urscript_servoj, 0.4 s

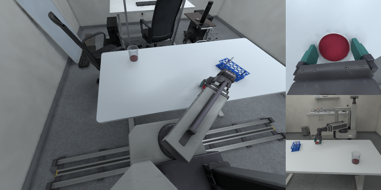R joints 54 14 14 6 -71 161, 354 -382 769, 28 -21 -94, -58 -82 1, 94. Torso joints 471. Base. Camera 22 159 1336, 51 -8 -85, -16 -99 0
servoj([0.9375, 0.014, 0.014, 0.1105, -1.2329, 2.8018])
rq_move(0)
set_torso([0.471])
set_base([0.000, 0.000, 0.0000])

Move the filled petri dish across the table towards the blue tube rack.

set_torso([0.487])
